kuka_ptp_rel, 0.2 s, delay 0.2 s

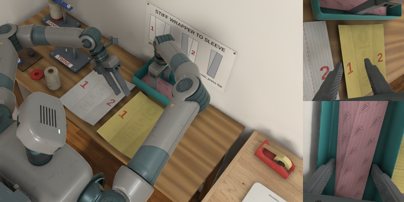R joints 105 2 -121 64 -62 71 -34, 714 14 17, 1 0 -100, -100 5 -1, 84. L joints 81 47 -73 117 102 -69 67, 536 86 93, -1 -57 -82, -1 -82 57, 51. Torso joints 561. Base. Camera -210 -499 1340, 51 30 -81, 57 -82 5

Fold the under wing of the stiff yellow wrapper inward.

R: PTP_REL {A1 0.49, A2 0.10, A3 0.26, A4 0.03, A5 0.24, A6 0.51, A7 -0.08}
R: GRIP(84.7)
